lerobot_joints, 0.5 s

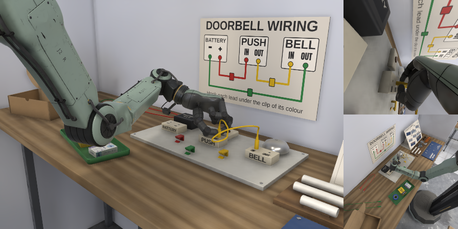R joints -17 24 79 -66 -94 21, 645 -61 49, -29 -71 -64, 86 -49 16, 0, tips 20 42 129, 25 68 129, 8 54 76, -13 51 67. Torso joints 641. Camera -110 -547 377, 71 65 -29, 67 -74 0
{"j1.pos": -16.5, "j2.pos": 23.9, "j3.pos": 79.4, "j4.pos": -65.9, "j5.pos": -94.1, "j6.pos": 21.3, "grip.pos": 0, "thumb_x.pos": 19.6, "thumb_y.pos": 42.1, "thumb_z.pos": 128.7, "index_x.pos": 24.8, "index_y.pos": 67.7, "index_z.pos": 129.2, "middle_x.pos": 8.0, "middle_y.pos": 53.6, "middle_z.pos": 76.2, "ring_x.pos": -13.4, "ring_y.pos": 51.2, "ring_z.pos": 67.1, "t1.pos": 640.8}

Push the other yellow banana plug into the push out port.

{"j1.pos": -12.2, "j2.pos": 7.2, "j3.pos": 103.3, "j4.pos": -49.7, "j5.pos": -66.5, "j6.pos": -4.5, "grip.pos": 6, "thumb_x.pos": 20.7, "thumb_y.pos": 36.0, "thumb_z.pos": 128.6, "index_x.pos": 23.6, "index_y.pos": 74.6, "index_z.pos": 129.7, "middle_x.pos": 8.1, "middle_y.pos": 53.1, "middle_z.pos": 79.7, "ring_x.pos": -13.4, "ring_y.pos": 50.2, "ring_z.pos": 70.6, "t1.pos": 640.8}
